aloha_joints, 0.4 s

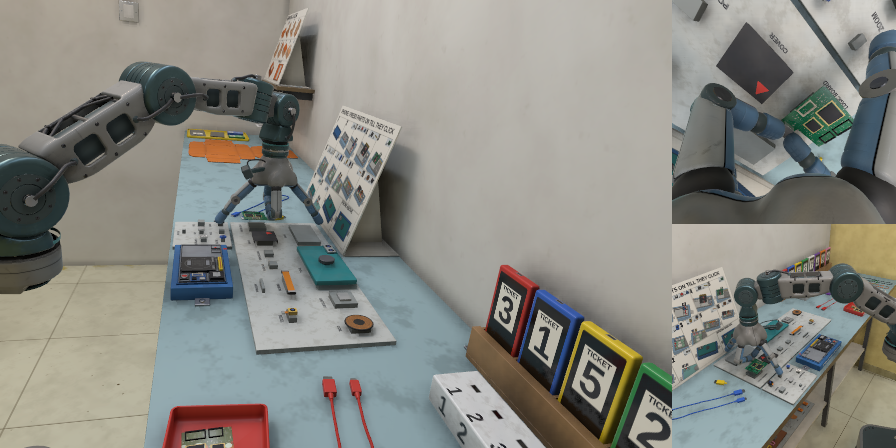R joints 26 -41 51 51 1 78 -55, 706 65 31, 0 0 -100, 35 94 0, 6, tips 0 -12 128, 116 0 145, 0 13 128, -116 0 145. Torso joints 430. Camera 178 -834 389, 60 74 -31, 80 -60 11
[0.446, -0.720, 0.897, 0.883, 0.020, 1.363, -0.955, 0.04, 0.000, -0.012, 0.128, 0.116, 0.000, 0.145, 0.000, 0.013, 0.128, -0.116, 0.000, 0.145, 0.430]

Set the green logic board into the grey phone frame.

[0.767, -1.058, 0.664, 1.256, 0.017, 1.213, -0.933, 0.02, 0.000, -0.011, 0.128, 0.115, 0.000, 0.146, 0.000, 0.011, 0.126, -0.114, 0.000, 0.146, 0.430]
